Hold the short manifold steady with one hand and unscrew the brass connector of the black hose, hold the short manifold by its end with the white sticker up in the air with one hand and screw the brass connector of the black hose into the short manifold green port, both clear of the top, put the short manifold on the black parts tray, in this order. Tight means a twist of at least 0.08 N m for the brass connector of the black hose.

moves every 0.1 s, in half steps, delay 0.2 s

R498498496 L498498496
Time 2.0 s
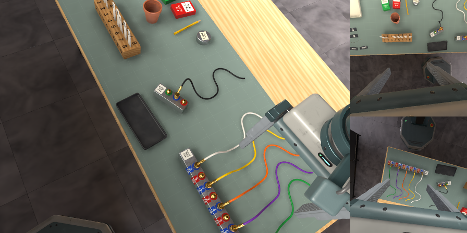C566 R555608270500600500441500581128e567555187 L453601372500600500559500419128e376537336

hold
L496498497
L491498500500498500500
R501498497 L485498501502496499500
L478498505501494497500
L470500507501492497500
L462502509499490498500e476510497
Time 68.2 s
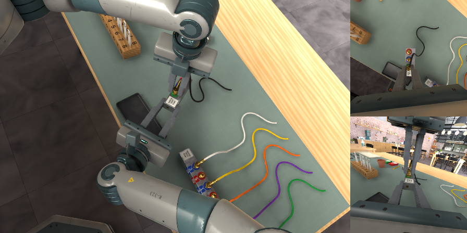C566 R519664330545527585588500453034e548600234 L521656336499600498586500450015e438599354

L498496496500654500500
L499496498500630500500
L501498497500586500500
L501498497500518500510
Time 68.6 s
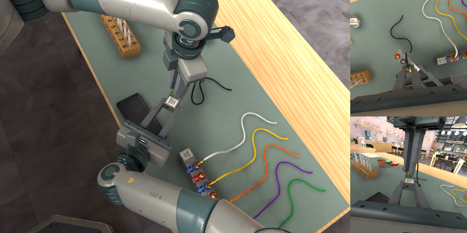C566 R519664330545526585588500453034e548600234 L521656336499600499511499401015e438599354

L498498496502446499506e503496501
L498496496503392501500
L498496496501362502500
L501496497501350502500
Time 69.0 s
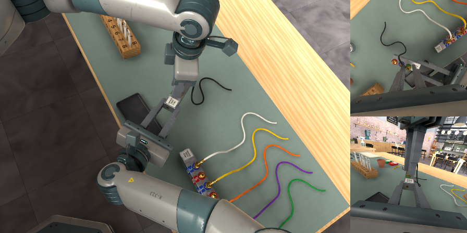C566 R519664330545527585588500453034e548600234 L521656336500600499513499401021e438599354

L501498497501346502500e504502500
L499498498501346502500
L498498496501346502500
L498496496500346500500e503500501
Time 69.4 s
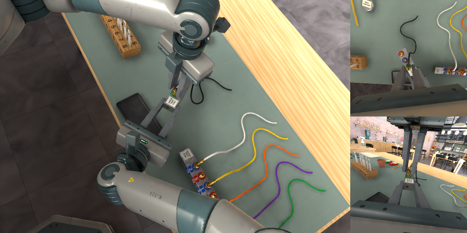C566 R519664330545527585588500453034e548600234 L521656336499600499581500441021e439599354

L498498496500346500500
L499498498501352502500
L501498497501392502500
L501496497500444500488
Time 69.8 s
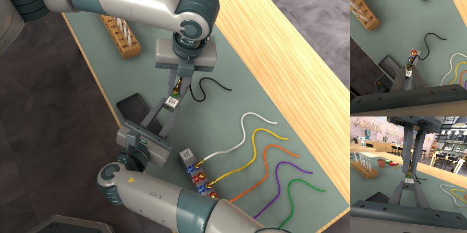C566 R519664330545527585588500453034e548600234 L521656336499600499598501522021e438599354

L500496496502520499500e503498501
L498496496501584497500
L498498496500628500500
L498498496500646500500e504500500
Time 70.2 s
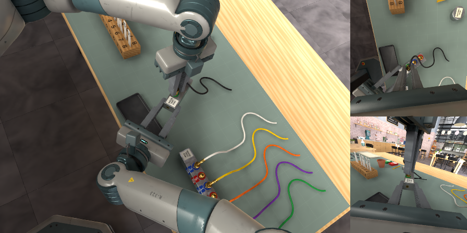C566 R519664330545527585588500453034e548600234 L521656336499600499589501545015e438599354

L499498498500652500493
L498496496499654498500
L498496496499654498500e504500500
L498496496499654498500
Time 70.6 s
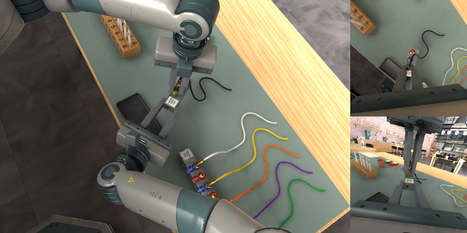C566 R519664330545527585588500453034e548600234 L521656336499600499591500459015e438599354

L498498496500654500500
L501498497502654499500
L501498497502630499500e506500499
L501496497502586499500
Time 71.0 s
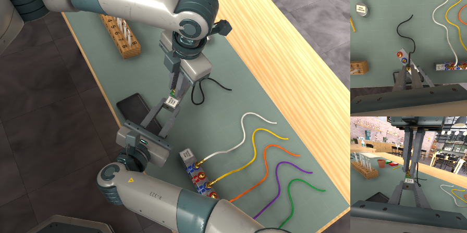C566 R519664330545526585588500453034e548600234 L521656336500600498540499408015e438599354

L498496496500518500510
L498496496500446500506
L498496496501392502500
L499498498501362502500e504500500
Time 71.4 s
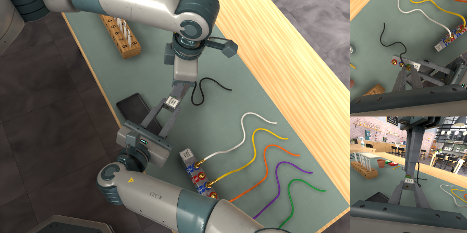C566 R519664330545527585588500453034e548600234 L521656336499600499500499400025e438599354

L501498497501350502500
L499498498501346502500
L498496496501346502500e503500501
L498498496501346502500
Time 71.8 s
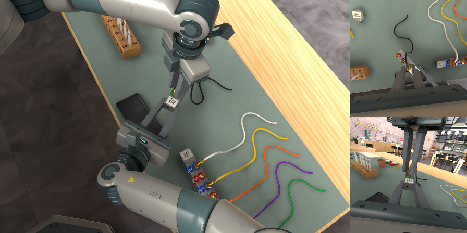C566 R519664330545527585588500453034e548600234 L521656336499600499574500433021e439599354

L498498496501346502500
L501498497503346501500e503500501
L501496497503352501500
L501496497502392499500
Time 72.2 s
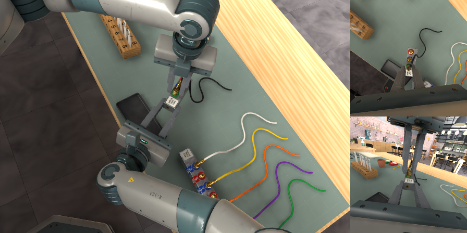C566 R519664330545527585588500453034e548600234 L521656336499600499600501501021e439599354

L498496496500438500500
L498498496
hold
hold
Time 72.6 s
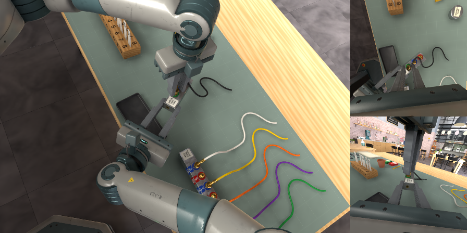C566 R519664330545527585588500453034e548600234 L521656336499600499584501554021e438598354

hold
L500498496500548500488
L500498496499594498500e504500500
L499498498499632498500
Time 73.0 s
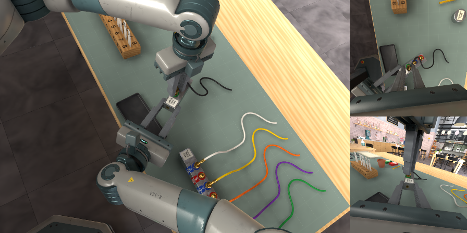C566 R519664330545527585588500453034e548600234 L521656336499600499583501555021e439599354

L498498496499648498500
L499498498501652497500
L498498496501654497494e504500500
L498498496499654498500
